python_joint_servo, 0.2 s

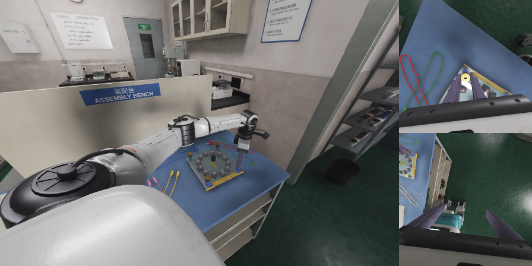R joints 150 32 -101 85 -39 115 -120, 335 -164 525, 0 0 -100, 0 -100 0, 128. L joints 74 37 -72 52 -105 88 -43, 599 363 71, 1 -1 -100, -83 -55 0, 26. Torso joints 405. Base. Head 54 32. Camera 123 72 576, 50 68 -53, 81 -59 0
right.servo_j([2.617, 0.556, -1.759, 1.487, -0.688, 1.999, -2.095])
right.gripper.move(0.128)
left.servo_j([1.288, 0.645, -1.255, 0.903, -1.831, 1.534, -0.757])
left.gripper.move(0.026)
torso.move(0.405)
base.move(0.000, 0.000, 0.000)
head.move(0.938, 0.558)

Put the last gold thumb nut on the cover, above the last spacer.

right.servo_j([2.617, 0.555, -1.759, 1.486, -0.687, 1.999, -2.095])
left.servo_j([1.302, 0.640, -1.286, 0.889, -1.812, 1.531, -1.248])
left.gripper.move(0.000)
